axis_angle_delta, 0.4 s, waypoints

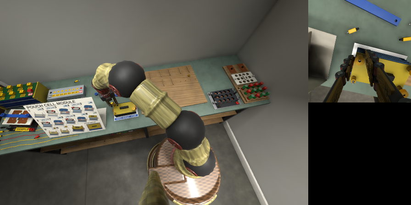R 479 471 96, 0 0 -100, 40 -92 0, 31. Camera 40 192 942, 45 -5 -89, -9 -100 1

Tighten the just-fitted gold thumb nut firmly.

position: 0.0 0.0 0.0; rotation: 0.24 -0.15 -0.96 0.4; gripper: 0.0
